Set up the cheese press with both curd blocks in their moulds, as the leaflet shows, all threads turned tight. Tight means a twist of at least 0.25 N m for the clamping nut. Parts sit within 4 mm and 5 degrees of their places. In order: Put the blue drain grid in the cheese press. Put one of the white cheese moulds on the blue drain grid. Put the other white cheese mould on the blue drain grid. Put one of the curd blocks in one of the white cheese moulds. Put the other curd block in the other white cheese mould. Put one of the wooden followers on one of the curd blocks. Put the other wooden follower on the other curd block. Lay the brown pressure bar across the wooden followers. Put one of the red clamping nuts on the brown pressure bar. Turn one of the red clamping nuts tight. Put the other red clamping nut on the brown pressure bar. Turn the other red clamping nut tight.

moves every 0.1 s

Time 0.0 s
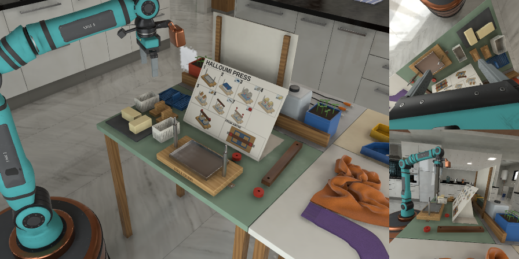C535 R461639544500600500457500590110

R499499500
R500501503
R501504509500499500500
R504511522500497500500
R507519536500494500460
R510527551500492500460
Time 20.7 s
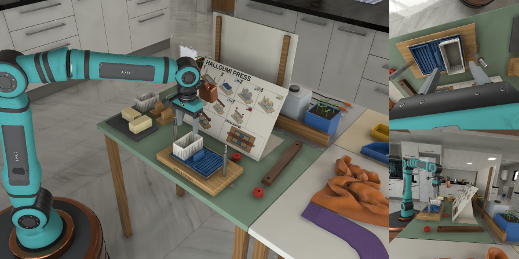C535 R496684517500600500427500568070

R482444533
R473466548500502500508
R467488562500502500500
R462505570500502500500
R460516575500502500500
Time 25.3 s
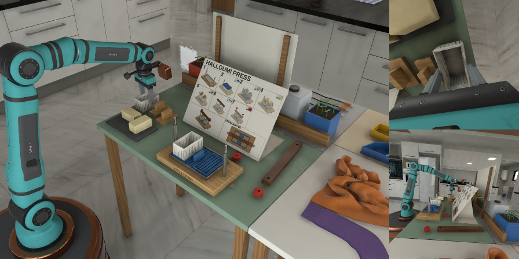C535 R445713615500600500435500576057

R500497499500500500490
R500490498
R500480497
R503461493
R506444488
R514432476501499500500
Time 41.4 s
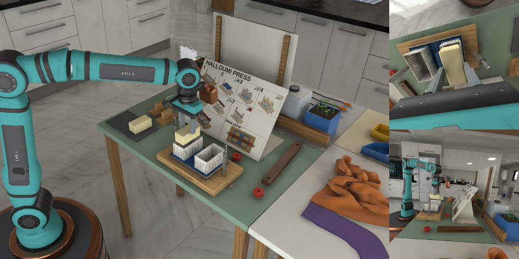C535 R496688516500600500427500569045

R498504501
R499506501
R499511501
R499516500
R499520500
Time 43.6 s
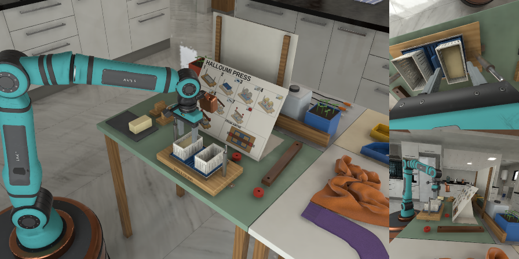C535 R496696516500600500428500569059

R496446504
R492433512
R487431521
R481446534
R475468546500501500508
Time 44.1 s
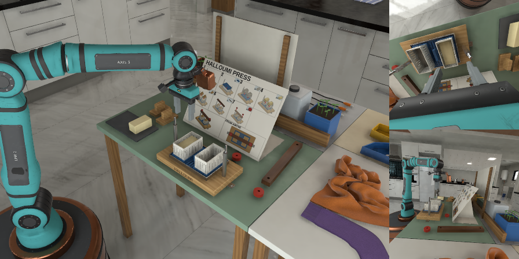C535 R492674523500600500428500569060

R469496557
R463517564
R455531565500501500500
R449537562
R442540557
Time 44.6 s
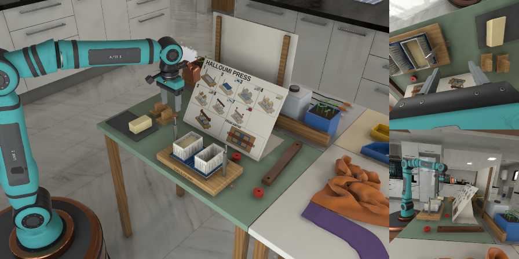C535 R478682546500600499429501570067

R437540551501501500500
R432540545
R430541539501501500500
R432541534501501500500
R438541529
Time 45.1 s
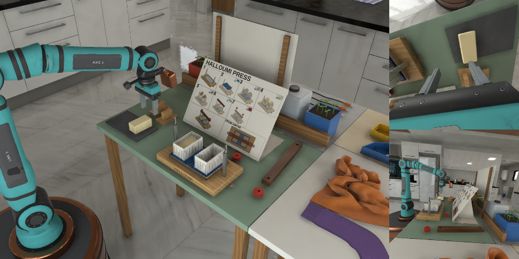C535 R455696562501600499430501571067

R454535521501501500500
R470529513
R484519506
hold
hold
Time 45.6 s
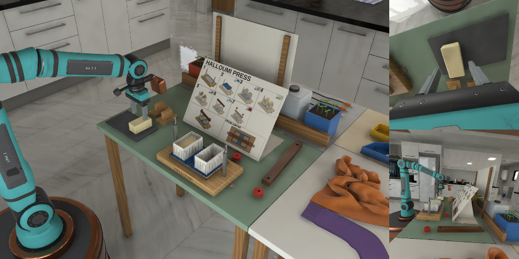C535 R443707567501600500430501572067

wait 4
R500499499
hold
hold
R499505498
R499511498
R499517498
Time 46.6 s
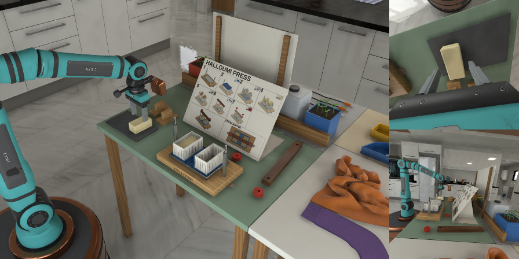C535 R443709567500600500430500572067

R500517499
R499513499
R499508500500500500495
hold
R499501500500500500495
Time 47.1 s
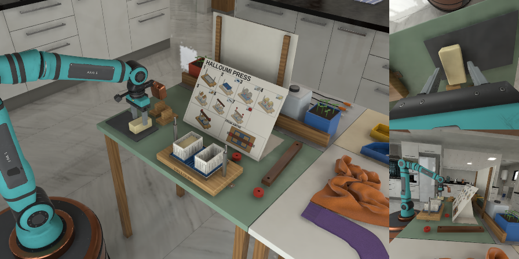C535 R443713567500600500430500572057

hold
R500499499500500500495
hold
R500498499500500500495
hold
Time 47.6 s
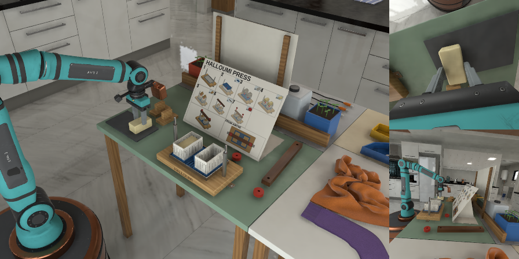C535 R443713567500600500430500572047

R499499499500500500495
hold
R499498499
R499491499
R500481499500500500495
R505461498
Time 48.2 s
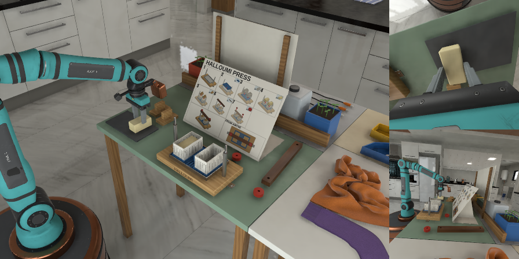C535 R443711567500600500430500572046

R513444496
R529434492500500500504
R545435487
R563449482500499500500
R576464478
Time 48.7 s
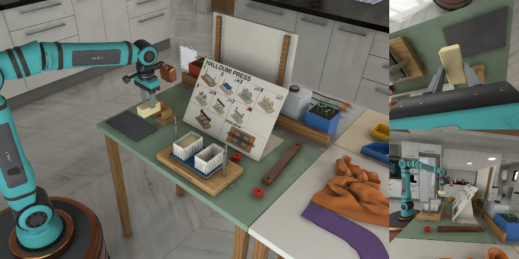C535 R457689563500600500430500571045

R584479475
R587488471
R585493463500499499500
R580495455
R572496443500498499500
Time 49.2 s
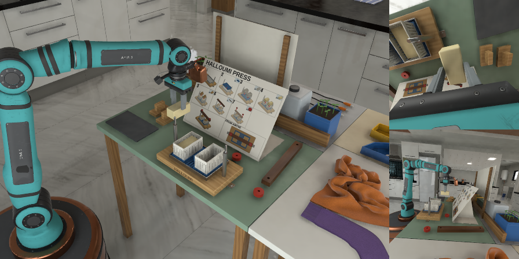C535 R486685553500600501429499570045

R564496434
R553496424
R544496418499499500500
R536496413
R531497412499499500500
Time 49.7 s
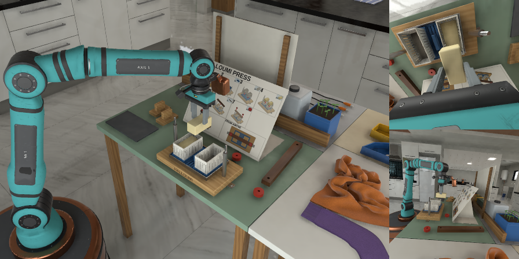C535 R509684522499600501428499569045

R527501415499499499500
R523504423499498499500
R517509443
R510512464
R504511483
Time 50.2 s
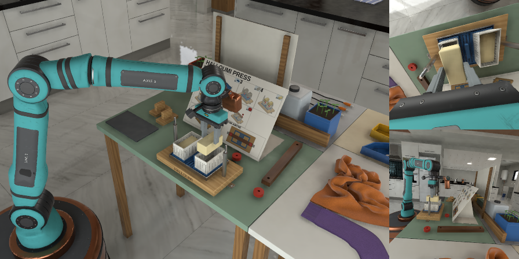C535 R516686499500600501427500568045

R500507494
R499502498
hold
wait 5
R498497501
hold
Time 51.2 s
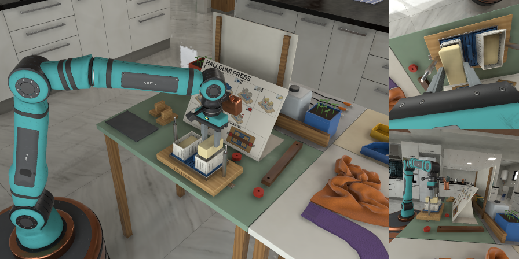C535 R517688497500600500427500568045

hold
R498499501500501500500
R498502501
R498504501
R499506501
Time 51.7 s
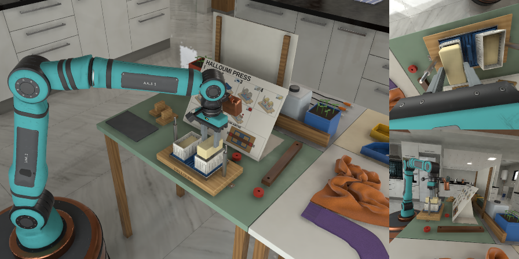C535 R516689497500600500427500568045

R499511501
R499516501
R498520501
R498521500
R499518500
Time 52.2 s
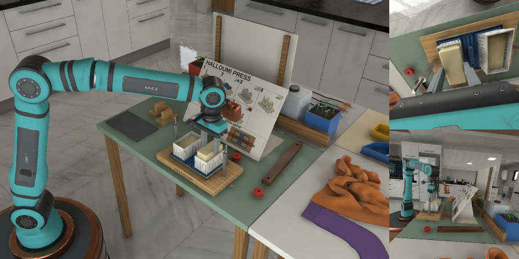C535 R517696497500600500427500569045

R498513500
R499507501
hold
hold
hold
hold
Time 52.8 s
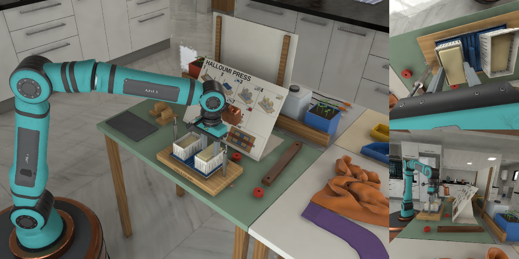C535 R517699497500600500427500569045

R499499500500500500514
hold
hold
hold
R498496501
R497490503
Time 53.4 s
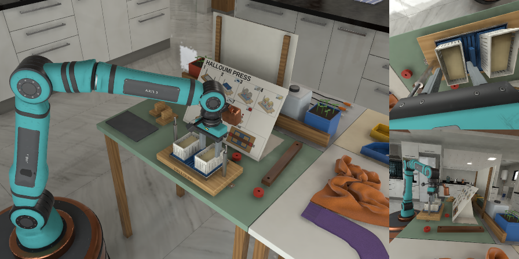C535 R517699497500600500427500569059

R492485512
R485481527
R476481545500500500479
R467482561
R462484571
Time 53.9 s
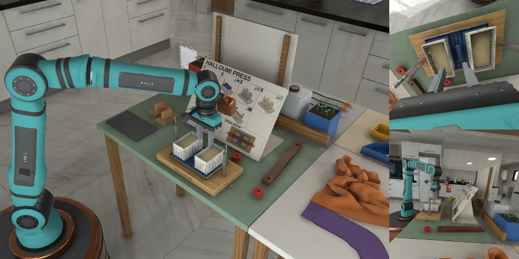C535 R512694505500600500427500569041

R459485576
R458486578500501500500
R458487579
R457487580
R457488580
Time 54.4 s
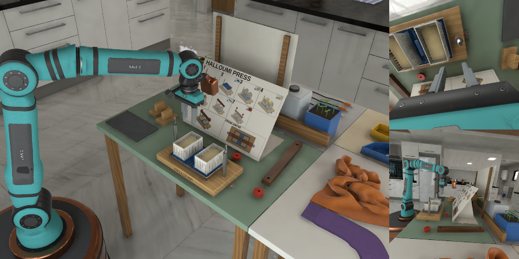C535 R496688537500600499428501569038

R457488579
R458487579
R458488579
R458490579501501500500
R458494579
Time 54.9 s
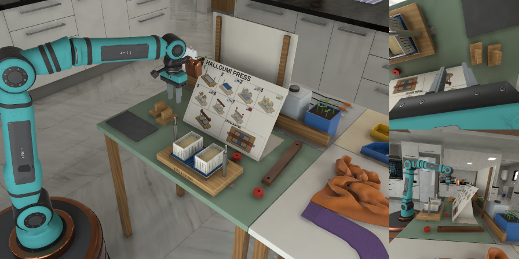C535 R480684567500600499428501569038

R458500579
R459510577
R461524573
R466539563
R474552547
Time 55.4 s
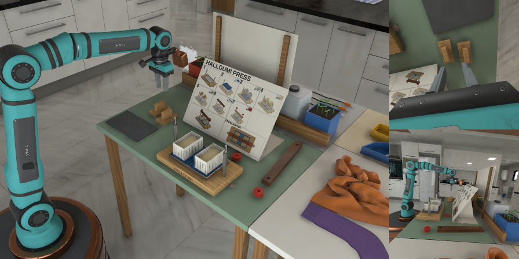C535 R466689596500600499428501570038

R483554531
R491546516
R496531507
R498517501
hold
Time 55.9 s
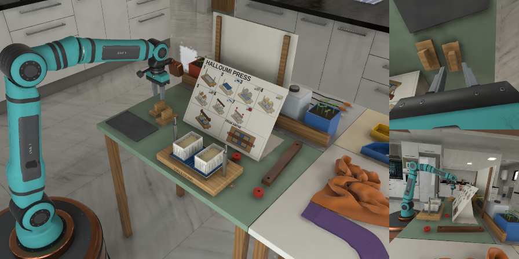C535 R461705604500600499428501570038

hold
R500500499
hold
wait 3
R500498498
R501498497
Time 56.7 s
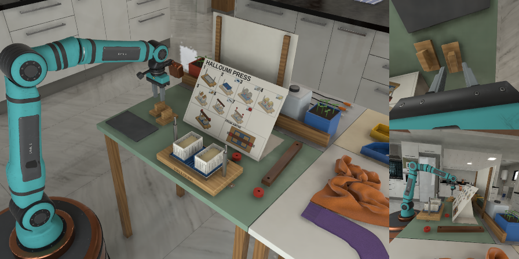C535 R461706604500600500428500570038

hold
R500499498
hold
hold
R499504499
R499510498
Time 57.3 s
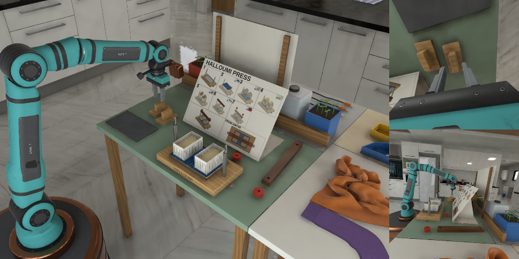C535 R462707603500600500428500570038

R500519498
R500526498
R500526499
R499522499
R499514499
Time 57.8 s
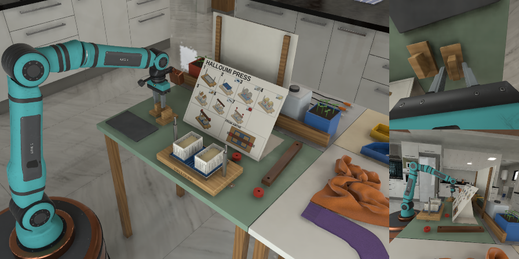C535 R462716603500600500428500570038

R499507499500500500462
hold
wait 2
R500498499
R500492499
R500482497
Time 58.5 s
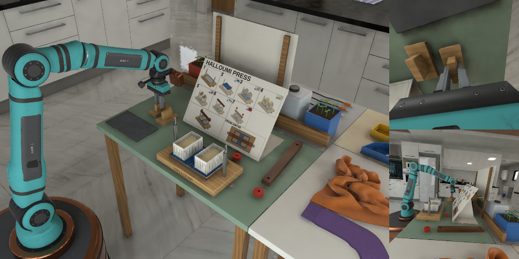C535 R462717603500600500428500570017

R500465490
R501450479
R503441463
R506440448
R508444434
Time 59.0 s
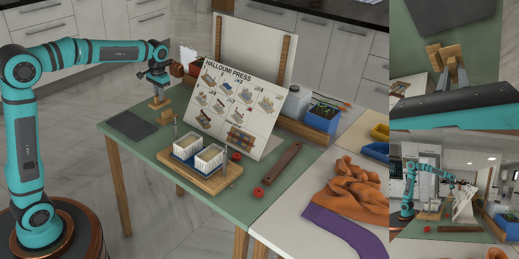C535 R463700595500600500428500570017

R509451426
R511456422500499500500
R514459420
R518460420
R523460421
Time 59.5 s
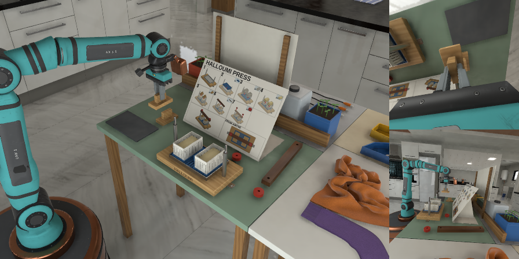C535 R467683567500600501428499569017

R529460423
R534461425
R539462428
R543464430499499500500
R545474432
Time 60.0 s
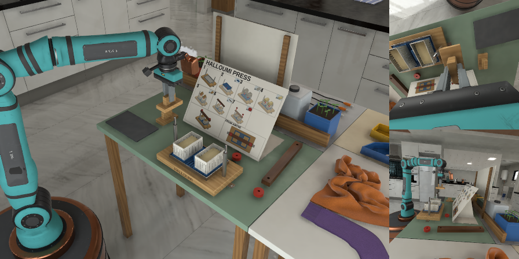C535 R480669539500600501428499569017

R545488436
R539513444
R533536455
R522555468
R514564480
